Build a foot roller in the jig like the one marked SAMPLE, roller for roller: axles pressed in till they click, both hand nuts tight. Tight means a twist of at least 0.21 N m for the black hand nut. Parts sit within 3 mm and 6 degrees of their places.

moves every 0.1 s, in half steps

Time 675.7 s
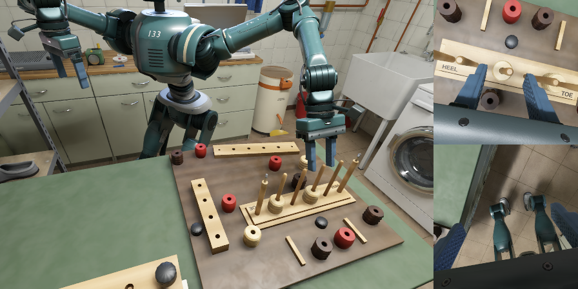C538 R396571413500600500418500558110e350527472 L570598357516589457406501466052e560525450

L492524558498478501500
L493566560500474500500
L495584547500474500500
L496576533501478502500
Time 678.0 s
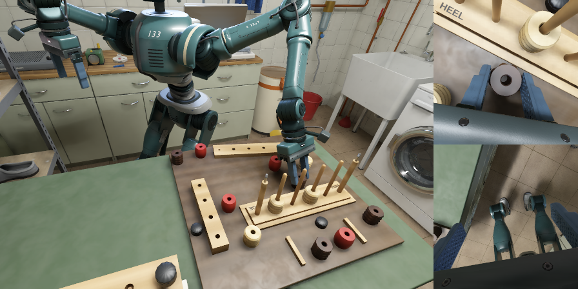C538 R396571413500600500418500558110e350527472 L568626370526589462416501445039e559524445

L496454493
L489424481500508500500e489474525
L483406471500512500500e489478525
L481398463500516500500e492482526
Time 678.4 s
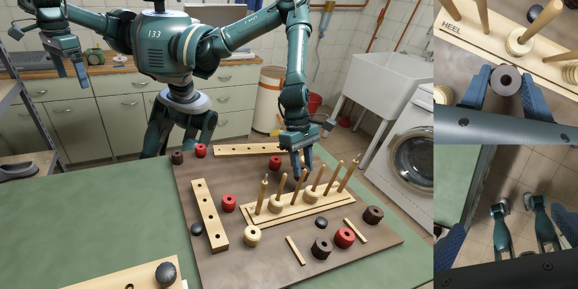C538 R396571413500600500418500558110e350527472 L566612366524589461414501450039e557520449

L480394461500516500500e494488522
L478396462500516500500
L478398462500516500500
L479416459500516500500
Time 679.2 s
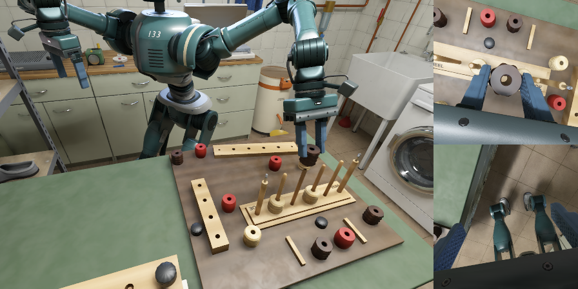C538 R396571413500600499418500558110e350527472 L558584350516589458405502468039e556519447

hold
hold
hold
hold
hold
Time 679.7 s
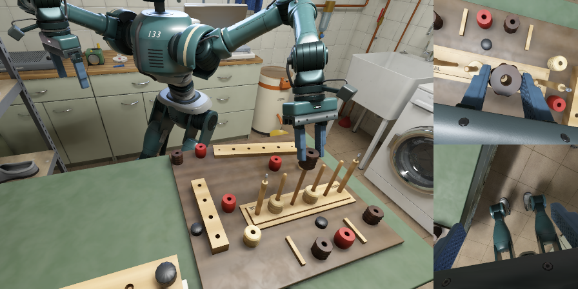C538 R396571413500600500418500558110e350527472 L557585349515589457405501469039e556520446

L502514499
L502530496
L502548496
L502558499
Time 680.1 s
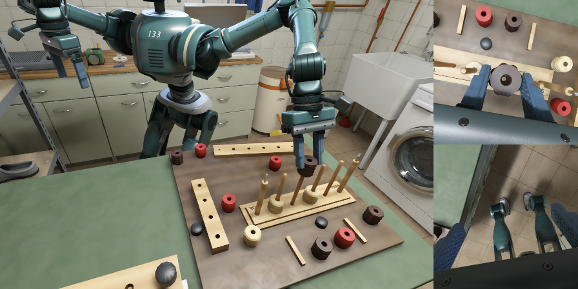C538 R396571413500600500418500558110e350527472 L558592349515589458405501469039e557521444

L501578502
L500594500
L500602500
L502600499e507530464
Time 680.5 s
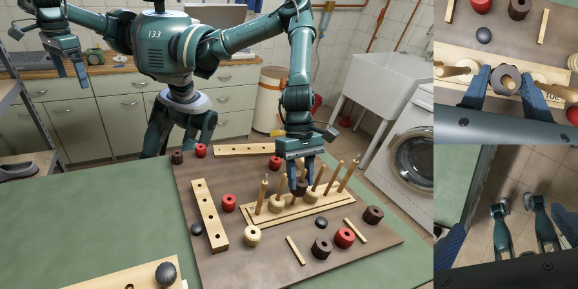C538 R396571413500600499418500558110e350527472 L558612349515589458405502469039e557524438

L503582501
L502558499
L501530502
L502510499500498500500
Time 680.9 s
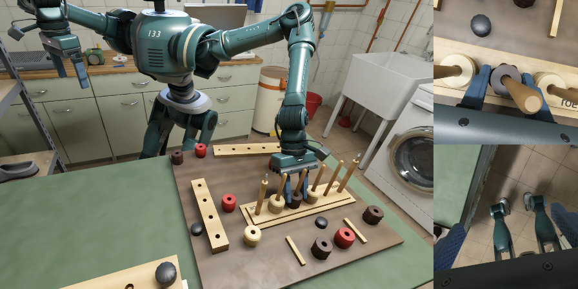C538 R396571413500600499418500558110e350527472 L558622349515589457405501470039e558529433

hold
L502500499
L500500500500500500510
L502500499500500500506
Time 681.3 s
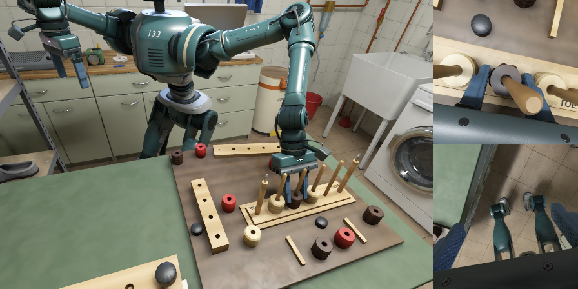C538 R396571413500600500418500558110e350527472 L558622349515589458405501469044e558529433

L502494499
L500474500
L498450501
L498420501
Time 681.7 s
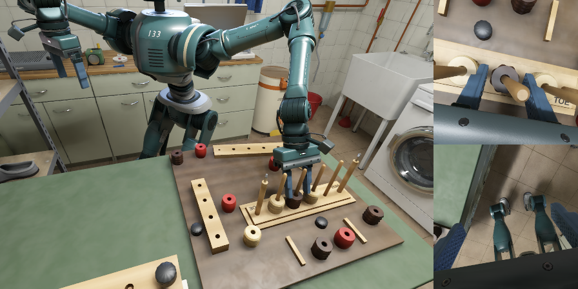C538 R396571413500600500418500558110e350527472 L558615349515589458405501469045e558527435

L501398497
L513392486
L527404471500500500511
L543448454
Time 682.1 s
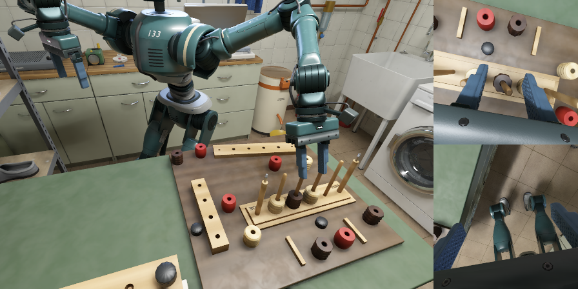C538 R396571413500600499418500558110e350527472 L562594345515589457405501469050e557523441

L554500441
L560546436498500501500
L563572436
L560580440
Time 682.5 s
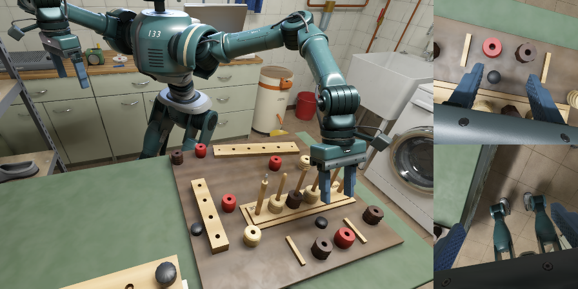C538 R396571413500600499418500558110e350527472 L574604332514589457405500469056e559533430

L558578444
L546564452
L534546467
L518524483
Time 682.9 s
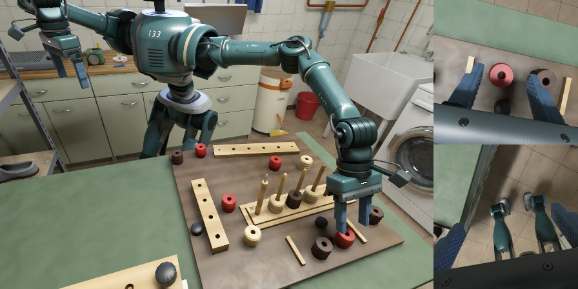C538 R396571413500600499418500558110e350527472 L582616324514589457405500469056e557547419

hold
hold
hold
L501520502
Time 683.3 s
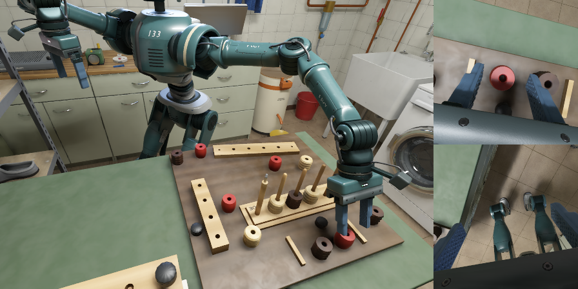C538 R396571413500600499418500558110e350527472 L583616323515589457405501469056e557548418

L501538502
L499548503
L498544501500500500460
L500528500500500500460
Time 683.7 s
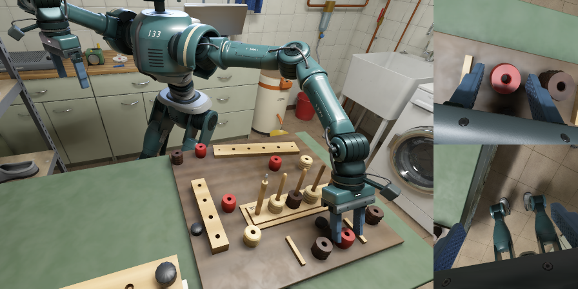C538 R396571413500600500418500558110e350527472 L583625324515589457405501469049e556550416

L500512500500500500460
L500502500500500500460
L500502500502500499490
L500502500502500499490
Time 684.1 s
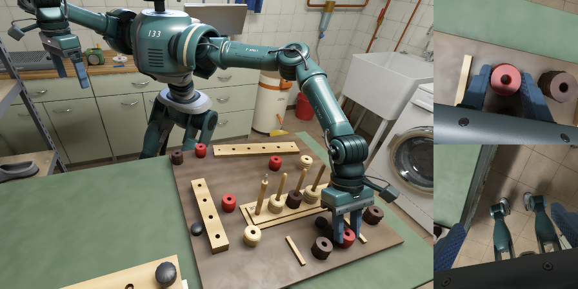C538 R396571413500600499418500558110e350527472 L583626324515589457405501469038e556551416

L500502500500500500490
hold
hold
hold
L499482503
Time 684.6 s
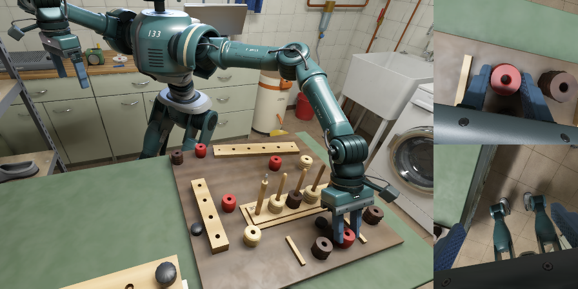C538 R396571413500600499418500558110e350527472 L583626324515589457405501469038e556551416

L501462509
L502436524e514462536
L502420540
L501412550
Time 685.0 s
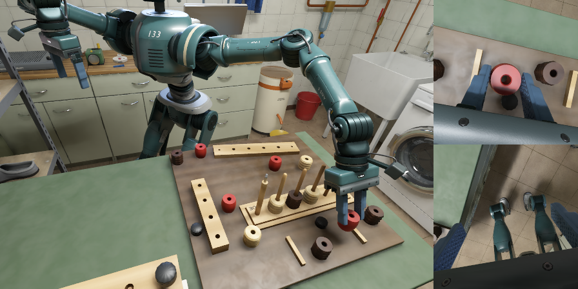C538 R396571413500600500418500558110e350527472 L583612330516589457405501469038e559543422

L500412553
L500412553
L502412552
L502410552
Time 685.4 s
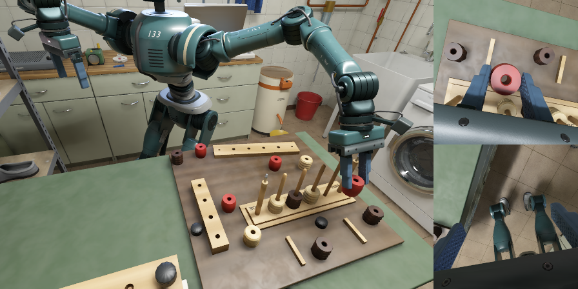C538 R396571413500600500418500558110e350527472 L583594341515589457405501468038e560531435

L501416555
L502440564e501472566
L503468570
L503496561
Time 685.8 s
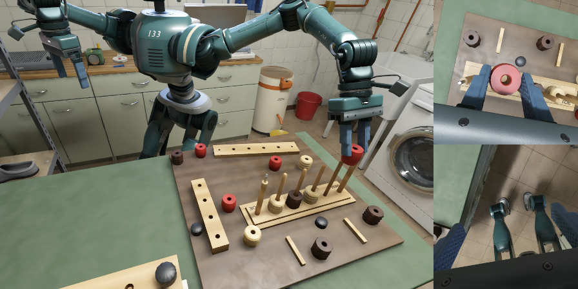C538 R396571413500600500418500558110e350527472 L584583354515589457405501469038e560524449

L503512545
L501514522
hold
hold
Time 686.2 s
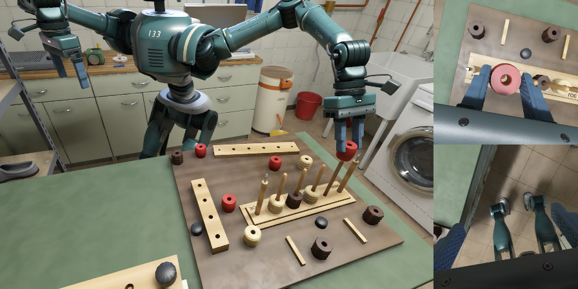C538 R396571413500600500418500558110e350527472 L584585358515589457405501469038e560524454

hold
L501514497
L502530496
L502546496
L502558499
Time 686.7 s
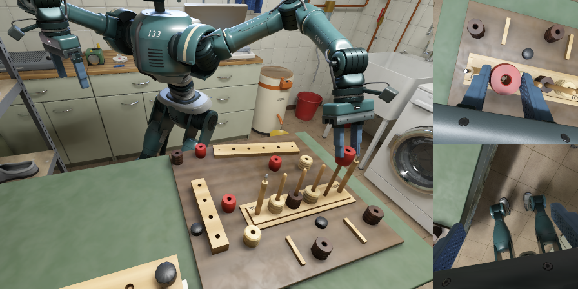C538 R396571413500600500418500558110e350527472 L584590358515589457405501469038e560525453

L500576500
L502594499
L502604499
L503600501
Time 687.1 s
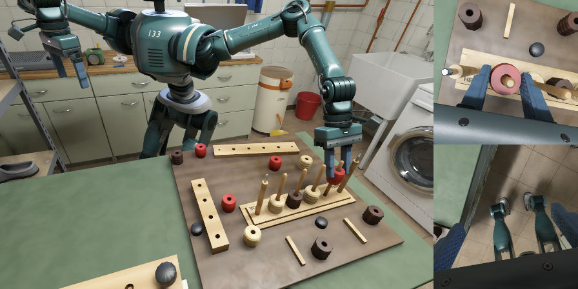C538 R396571413500600499418500558110e350527472 L584609358515589457405501469038e562529449

L503580501e507526475
L503560501e505522481
L502534499e503514489
hold
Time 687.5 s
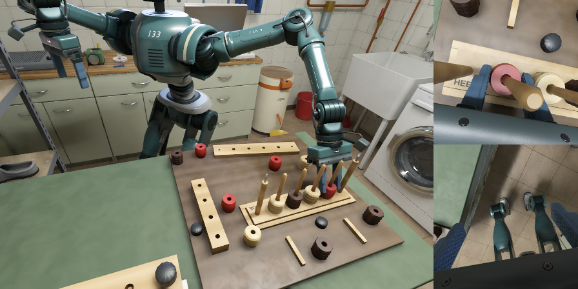C538 R396571413500600499418500558110e350527472 L584622358515589457405501469038e563534445

hold
hold
L503500501500500500510
L503496501500500500507
L500480500
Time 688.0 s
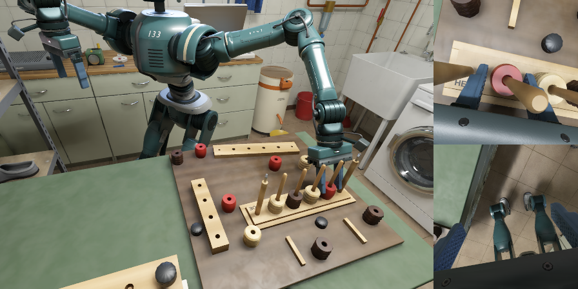C538 R396571413500600500418500558110e350527472 L585622358515589457405501469045e563534445

L497458499
L497430499
L501408497
L500400488502498499500
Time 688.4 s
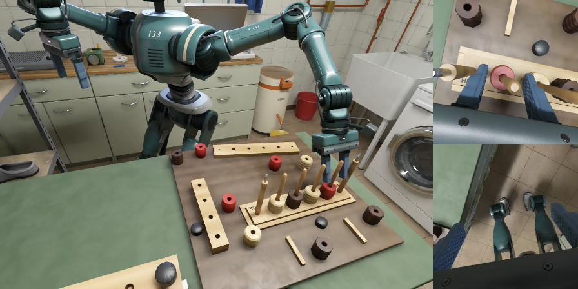C538 R396571413500600500418500558110e350527472 L585608357515589457405501469045e562529449

L503406473503494501511
L510428448504490502500
L521460432505486501500
L545498442505482501500
